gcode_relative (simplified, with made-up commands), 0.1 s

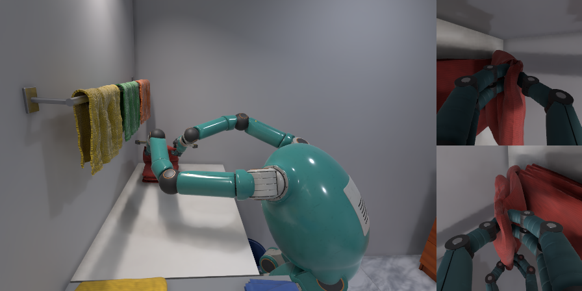R 693 30 931, 75 -33 -58, -39 48 -78, 2, tips 0 -15 146, 12 4 146, -12 4 147. L 802 118 934, 73 -42 -53, 35 -44 83, 3, tips 0 15 146, 12 -6 147, -12 -6 146. Base. Camera -167 974 1356, 50 -81 -29, -84 -54 6

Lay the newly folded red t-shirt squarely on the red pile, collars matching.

T1 G91 G1 X-3.9 Y5.2 Z-5.1 A0.6 B0.7 C-0.2 S0.0
T2 G91 G1 X-3.7 Y5.7 Z-5.8 A0.9 B0.9 C-0.2 S0.0
